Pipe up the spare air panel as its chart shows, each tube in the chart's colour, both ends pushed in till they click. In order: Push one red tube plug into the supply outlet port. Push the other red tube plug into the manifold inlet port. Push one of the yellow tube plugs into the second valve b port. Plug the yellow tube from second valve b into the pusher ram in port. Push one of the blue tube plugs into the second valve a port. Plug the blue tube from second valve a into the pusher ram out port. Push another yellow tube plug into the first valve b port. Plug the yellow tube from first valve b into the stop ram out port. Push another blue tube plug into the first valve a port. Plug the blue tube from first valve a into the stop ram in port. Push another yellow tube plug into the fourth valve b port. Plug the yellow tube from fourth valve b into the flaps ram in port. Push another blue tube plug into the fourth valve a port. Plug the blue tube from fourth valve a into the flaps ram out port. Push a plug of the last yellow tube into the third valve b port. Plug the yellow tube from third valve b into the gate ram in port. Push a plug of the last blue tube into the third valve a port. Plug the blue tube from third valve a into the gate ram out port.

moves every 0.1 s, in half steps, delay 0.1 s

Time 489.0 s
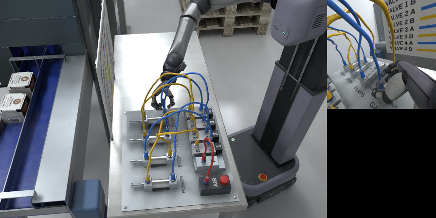C547 R499703440530553421407500464009t514524591i515554591m505537562r492534555e537655546

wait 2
Rt500505500i500496501
R502500497501500498500
Ri500495500
Ri501494500
Ri501494500
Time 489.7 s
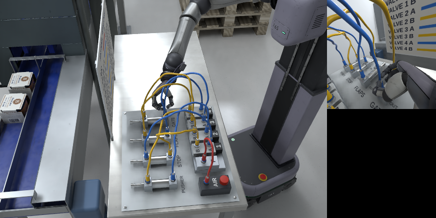C547 R499704440531553421407500464002t515529591i515550592m506537562r492534555e537654546

R503498499t500502500i501495500
Rt500503500i500500499
Rt500500499i500498499
R503498495t501503498i501494497m500500499r500500499
R502500492t501506496i502491495m500500497r500500497
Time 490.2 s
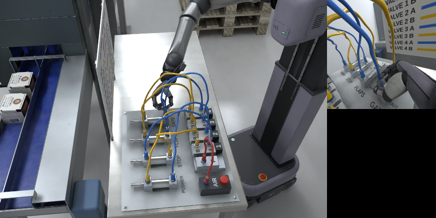C547 R499704440531553421407501464000t515530591i516547592m506537562r492534555e537654546

R504502493t501509495i502489494
R503508495m500500497
R504512498m500500497r500500498
R503518499r500500498
R502524501m500500497r500500498
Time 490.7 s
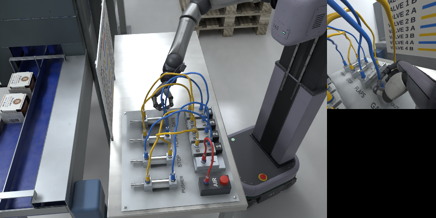C547 R499704439530553421407500464000t515530590i516545592m506537557r492534551e537655545

R503528502r500500498
R502532504
R501534503m500500498r500501498
hold
hold
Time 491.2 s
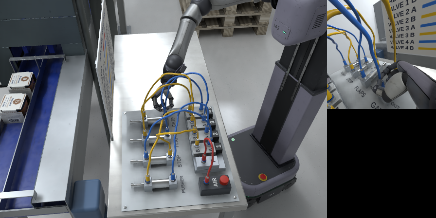C547 R499705439530552420407499464000t517530589i516546592m506537554r492535549e537655544

Rt499508498m500501498r500501499
hold
hold
R503514499501500498500t498507498i501492495m500500501
R503504499500500500500t498502500i500498498m500499504r500499503
R503500499t498496502i499506500m500498507r500499505
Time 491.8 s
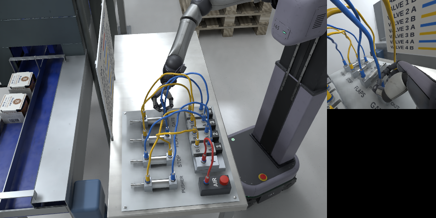C547 R499705439530552420407499464000t517530588i516546592m506537554r492535548e537655544

Rt498494502i499508500m500499505
R503498499t498493502i499508500r500500505
R502490501501500498500t499496501m500501504r500499504
R502488504i500502500
R501488505503500499500
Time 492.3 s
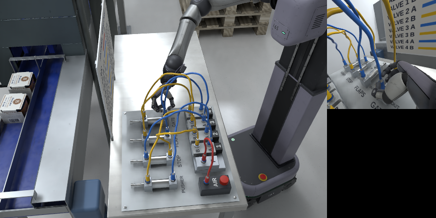C547 R499704439531552420407500464009t515524591i515555591m506537561r492534556e537655545

R502492504i500499500
hold
hold
hold
hold
R502498501500502500500t500505499i500495500
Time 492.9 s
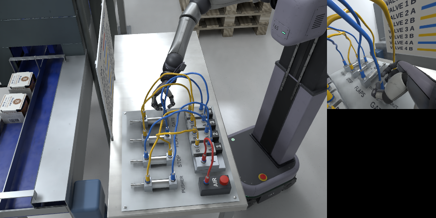C547 R499703440531553421407500464009t514524591i515554591m506537562r492533556e537654546

hold
Rt500504500
Rt500502500i500495500
Ri500495500
Rt500497500i501495500
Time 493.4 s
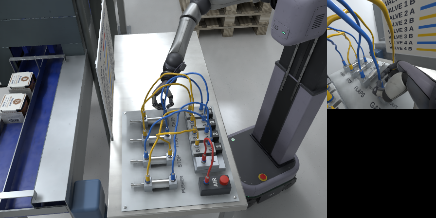C547 R499703440530553421406500465001t515529590i515548592m506537562r492533556e537655546

Rt500500499i500498499r500500499
R504500498t501504498i501495497m500500499r500501498
R503500495t501508497i502493496m500500497r500500497
R502500492t501509497i502491495
R502502492m500500497r500500498
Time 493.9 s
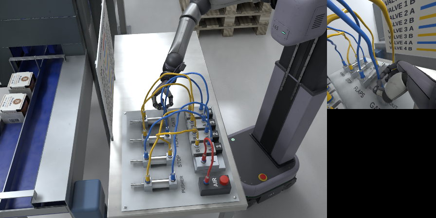C547 R499704440530553421406500465000t515530590i517546592m506537560r492534553e537655546

R504508493i500491495m500500497r500500498
R503514495r500500498
R504520498m500500497r500500498
R504526498t501508496r500500498
R504530498
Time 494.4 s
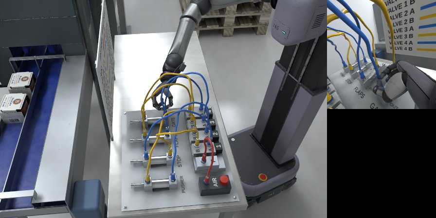C547 R499704439530552420406499465000t516529590i516546592m506537556r492534550e537655545

R504532498m500500498r500500498
R505528496
R505528496
Rt499510496m500501498r500501499
hold
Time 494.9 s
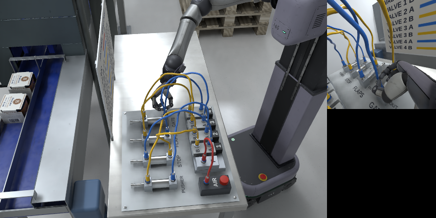C547 R498705440530552420406499465001t517528590i516546590m506537554r492534548e537656544

hold
R504514498503500499500t500505498i501496498m500500501
R503502499500500500500t500500499i500499500m500499501r500499500
R501500498t500498500i500501500
R501498498t500497500i499503500
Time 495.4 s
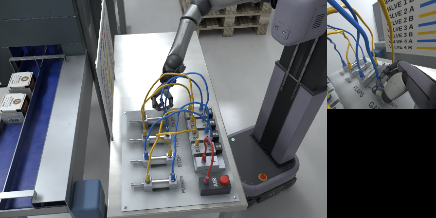C547 R498705440530552420406499465001t517527589i516545589m506537553r492534548e537656545

R503496499t500495502i499505501
R504492500502500501500t500496500i499505501
R504488500503500499500t500499500i500505501m500500501r500500501e502502508
R505486499t499501500i500504501m500500504r500500504e500500507
R505490499503500499500t498501500i499503501m500500505r500500506
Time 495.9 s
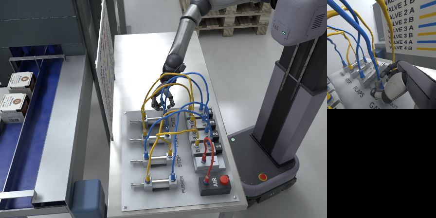C547 R499704440530552420406500465008t517524590i516552591m506537555r492534549e537656546

Ri499502501m500500505
Rt499500500m500500505r500500504
hold
hold
hold
Rm499500501
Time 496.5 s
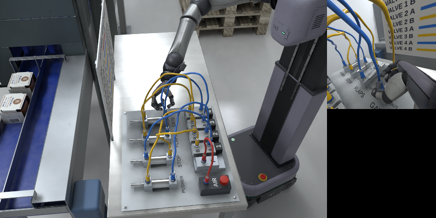C547 R499704440530553421406500465009t515524590i515554592m505537562r492534555e537656547

R503500499
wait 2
R504500500t500505500i501495500
R505500499
Ri500495500
Ri500495500
Ri500495500
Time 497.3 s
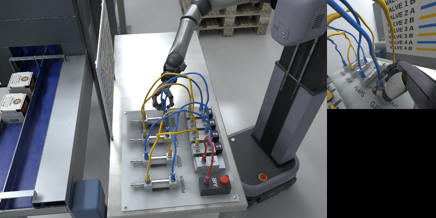C547 R499704440530553421406500465001t515529590i515549592m505537562r492534555e538657547

Rt499502500i500499500
Rt500503500
Rt500504500i500501499
R502498497t500499500i500499499
R500498493t500502499i501495498m500500499
R500502493t501505497i502491496m500500497r500500498
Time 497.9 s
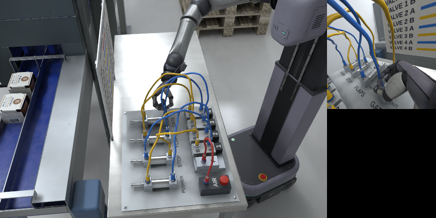C547 R499704440530553421406500465000t515531590i515549592m505537562r492534555e538657547

R500508496t501508495i502490495
R501514498t501509495m500500497r500500497
R503518499m500500497
R503524499r500500498
R503528499m501500497r500500498
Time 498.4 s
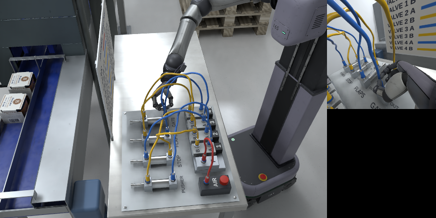C547 R499704439530552420406499465000t516530590i516547592m505537558r492534552e537657545

R502530501r500500498
R502530501
Rm500500498r500500498
hold
hold
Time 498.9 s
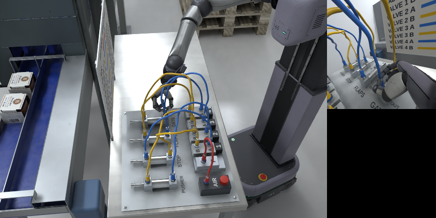C547 R499705439529552420406499465000t517531589i517547591m506537554r492534549e538657545

R502514501m500501498r500501499
R503502499
R503496499
R503492499
Rr500501499
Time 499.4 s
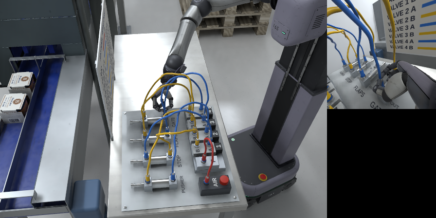C547 R499705439530553421406500465000t516531590i516547592m506538552r492535548e538657546

hold
Rt500506498i501494497
Rt500503499i500496498r500501499
Rm500500501
Rr500500501
Rt500504498i501495497
hold
R503500499t500500499i500499499m500499502r500499502
R503502499t499493501i499507500m500499506r500499504
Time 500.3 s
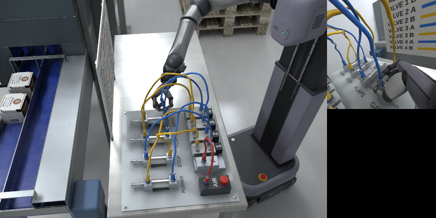C547 R499704439530553421406500465000t515530590i516547592m506538554r492536548e537657546

Rt499491500i498513500m500500506r500499505
R504502498500498500500t499489501i498513500m500500505r500499505
R504502498491494495500i499508500m500500504r500499504
R501500503483492493500
R491500520477492492500
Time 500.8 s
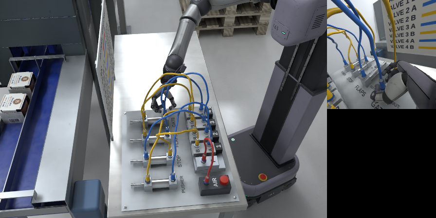C547 R500705439533549419407501462018t514519591i514561592m506537562r492534555e536653543

R484500539477492492500
R483498562481492494500
R488496576
R496490588506500501500
R507480589519504506500
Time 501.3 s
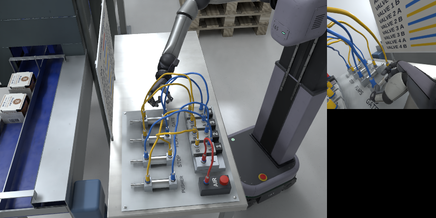C547 R497704450538539416409500459018t514518591i514561592m506537562r492534555e535646547

R521462588533508510500
R535444584539510513500
R547428582545510514500
R552420583546510517500
R553416584546510517500e552470599
